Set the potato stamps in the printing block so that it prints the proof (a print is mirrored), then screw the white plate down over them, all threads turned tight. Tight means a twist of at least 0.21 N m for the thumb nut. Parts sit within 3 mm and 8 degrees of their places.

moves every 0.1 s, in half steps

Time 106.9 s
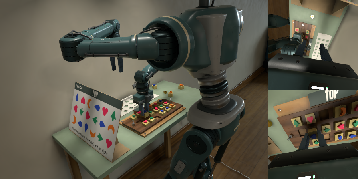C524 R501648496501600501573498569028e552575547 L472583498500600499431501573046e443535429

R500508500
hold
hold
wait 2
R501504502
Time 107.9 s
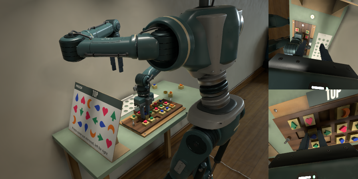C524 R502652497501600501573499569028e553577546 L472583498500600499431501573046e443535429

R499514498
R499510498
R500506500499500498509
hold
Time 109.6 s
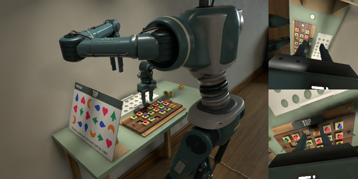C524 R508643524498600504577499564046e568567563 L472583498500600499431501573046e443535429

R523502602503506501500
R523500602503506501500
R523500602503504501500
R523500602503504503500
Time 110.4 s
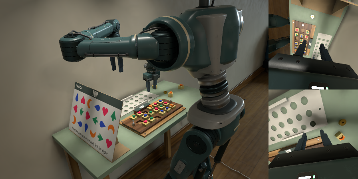C524 R518643568496600508581499559046e589560573 L472583498500600499431501573046e443535429

R523500602503506503500
R523500602505504503500
R523500602505504503500
R523502602504506501500
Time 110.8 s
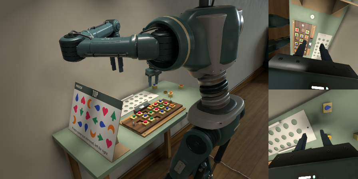C524 R523643589494599511583499556046e595559574 L472583498500600499431501573046e443535429

R522508596503506501500
R518514585503506503500
R511520559
R504522532504502501500
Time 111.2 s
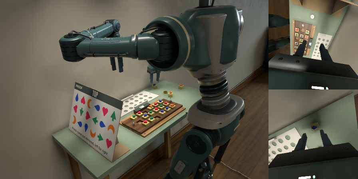C524 R527645607493599512585499552046e594561573 L472583498500600499431501573046e443535429

R500516513
hold
hold
hold
hold
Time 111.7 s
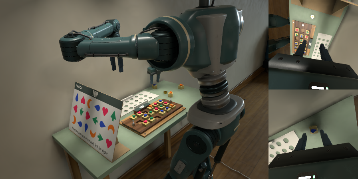C524 R527647609493599514585499552046e593562573 L472583498500600499431501573046e443535429

R499510504500506500496
R500522506498512501500
R500530506498510501500
R499528504500506500500
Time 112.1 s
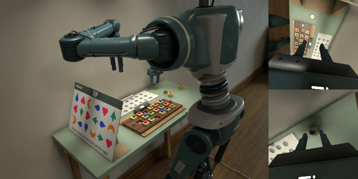C524 R527650610494599513588499547042e590564572 L472583498500600499431501573046e443535429

R499524503
R499518503
R499514503
hold
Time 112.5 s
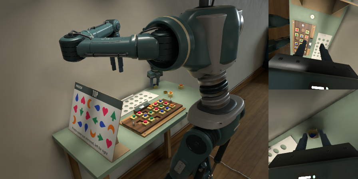C524 R527656610494599514589499546042e588566571 L472583498500600499431501573046e443535429

R500502500
hold
R500500500500500500484
hold
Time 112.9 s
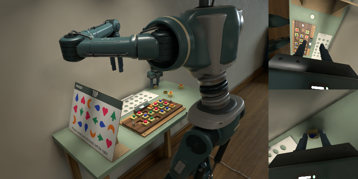C524 R527656610494599514589499546037e588567571 L472583498500600499431501573046e443535429

hold
hold
R500490500
R501472497
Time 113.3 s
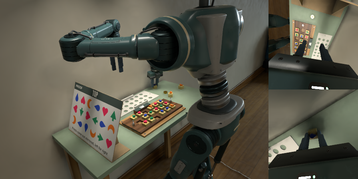C524 R527655610494599514589499546028e588566571 L472583498500600499431501573046e443535429

R503450491
R504434482500498500500
R496434461500496500500
R486452433500494500500
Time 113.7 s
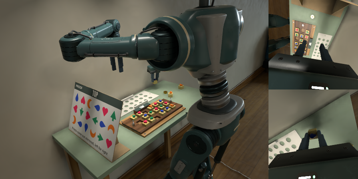C524 R527643606494599514588499547028e595559574 L472583498500600499431501573046e443535429

R478476408500492500500
R474490397500492500500
R473498393498492501500
R471500394497492499500
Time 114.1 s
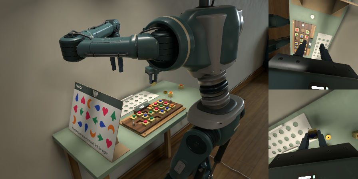C524 R521639585492599514585499552028e595558574 L472583498500600499431501573046e443535429

R470502392499492498500
R470500392500492500500
R473500393500492500500
R473500393500492500500 L500500500
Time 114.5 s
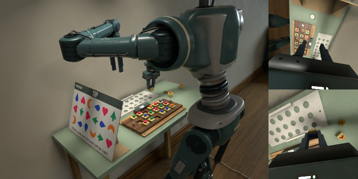C524 R515639562492599514582499557028e588560573 L472583498500600499431501573046e443535429

R473502393498492501500
R471500394498492501500
R471500394500492500500
R473500393500492500500
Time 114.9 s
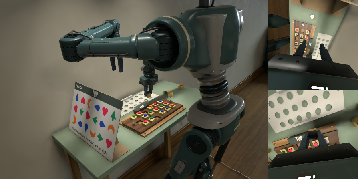C524 R509639539491599513579499562028e576564568 L472583498500600499431501573046e443535429

R473502393500492500500
R471504396500492500500
R474514410500492500500
R482528432500492500500
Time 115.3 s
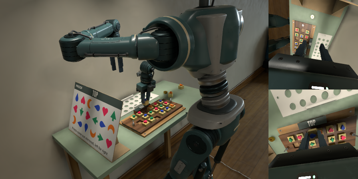C524 R503641517490599513575498566028e562569559 L472583498500600499431501573046e443535429

R489538461500494500500
R496540487
R499528498
R500512500498500501500
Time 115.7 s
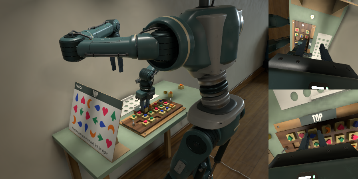C524 R502648512490599513573498568028e559573555 L472583498500600499431501573046e443535429

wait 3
R500500500
hold
hold
R501504504
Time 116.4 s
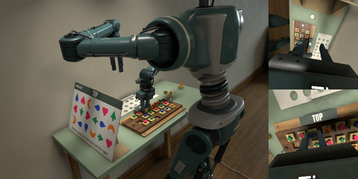C524 R502649512490599512573499568028e560573555 L472583498500600499431501573046e443535429

R502508506499500498500
R502514506
R501516502
R500516500
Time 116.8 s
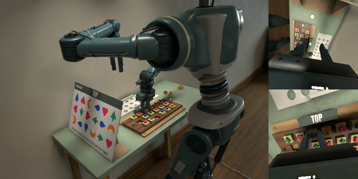C524 R502652513491599512573498568028e560574554 L472583498500600499431501573046e443535429

R500516500
R500510500
R500506500500500500509
hold
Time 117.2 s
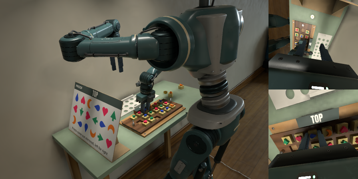C524 R502654513491599512573498568034e560575554 L472583498500600499431501573046e443535429

hold
hold
R500496500
R501480497
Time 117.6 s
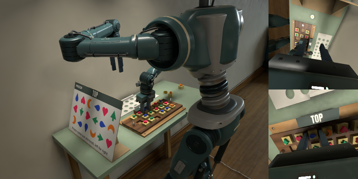C524 R502653513491599512573498568037e560575554 L472583498500600499431501573046e443535429

R505462496500500500509
R514454504499494498500
R525454519499490498500
R542468545497486497500
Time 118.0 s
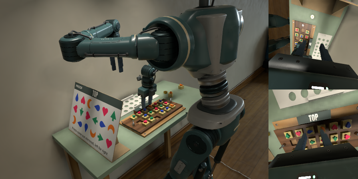C524 R505645514491599511570498571046e562571558 L472583498500600499431501573046e443535429

R556484568496484495500
R567496581494482496500
R568500583494482496500
R568502585496482495500
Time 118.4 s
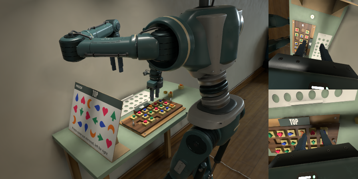C524 R520643533493600506559499581046e579564569 L472583498500600499431501573046e443535429

R568502585498484494500
R568500585498484494500
R566500583496482495500
R566500585496482495500
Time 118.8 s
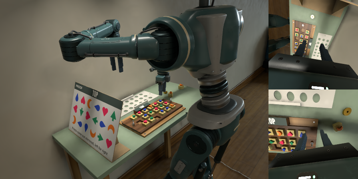C524 R535643551496600503548499587046e598558575 L472583498500600499431501573046e443535429

R566502585498482494500
R565508580498482494500
R558514571498484494500
R537522549499488496500
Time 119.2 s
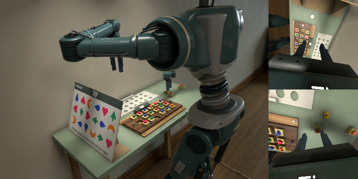C524 R547644566500600501539499592046e612553575 L472583498500600499431501573046e443535429

R518526523499490498500
R507518508
hold
hold
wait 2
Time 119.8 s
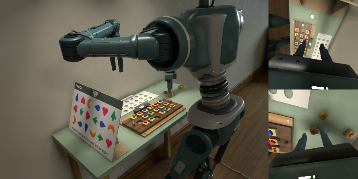C524 R549648569501600500534499594046e613554575 L472583498500600499431501573046e443535429

R502512499502496499496
R503524501502494499500
R503530501499494498500
R501528502
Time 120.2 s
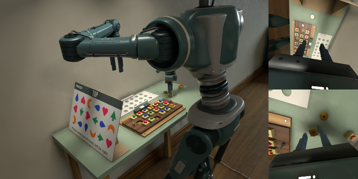C524 R550652569501600501531499595042e611556574 L472583498500600499431501573046e443535429

R501524502500498500500
R500518500
R500512500
R500508500
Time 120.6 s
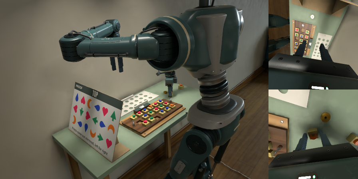C524 R550656569502600501530499595042e610558574 L472583498500600499431501573046e443535429

hold
hold
R500500500500500500484
hold
